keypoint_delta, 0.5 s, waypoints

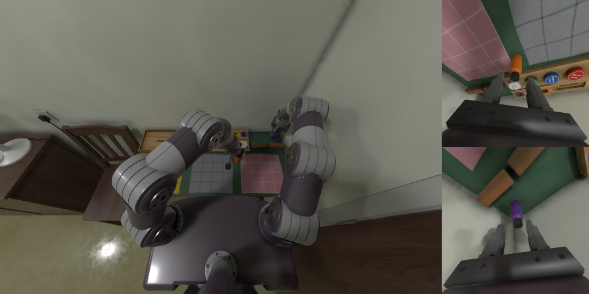R 355 730 583, 20 93 32, -84 0 55, 45. L 88 728 408, 20 93 32, -85 0 53, 47. Base. Head 0 58. Camera 846, 0 85 53, 100 0 0

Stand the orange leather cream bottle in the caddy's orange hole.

R500500500496499502503499497 L511558517499500499499500499 B500500500
